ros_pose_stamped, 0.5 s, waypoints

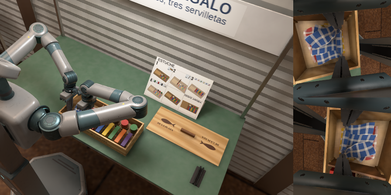R 339 -189 57, -23 0 -97, 97 -2 -23, 2. L 338 -57 58, -24 0 -97, -97 -4 24, 2. Base. Camera -308 -882 1390, 59 26 -77, 49 -87 8
right_pose: {position: {x: 0.3386, y: -0.1895, z: 0.0569}, orientation: {x: -0.710, y: -0.695, z: 0.084, w: 0.082}}
right_gripper: {position: 0.0017}
left_pose: {position: {x: 0.3382, y: -0.0572, z: 0.0578}, orientation: {x: 0.715, y: -0.689, z: -0.086, w: 0.082}}
left_gripper: {position: 0.0018}
base: {forward: 0.0000, left: 0.0000, turn_left: 0.000}

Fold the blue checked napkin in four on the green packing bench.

right_pose: {position: {x: 0.3567, y: -0.1894, z: 0.0966}, orientation: {x: -0.711, y: -0.697, z: 0.066, w: 0.067}}
right_gripper: {position: 0.0029}
left_pose: {position: {x: 0.3565, y: -0.0573, z: 0.0978}, orientation: {x: 0.716, y: -0.691, z: -0.069, w: 0.065}}
left_gripper: {position: 0.0028}
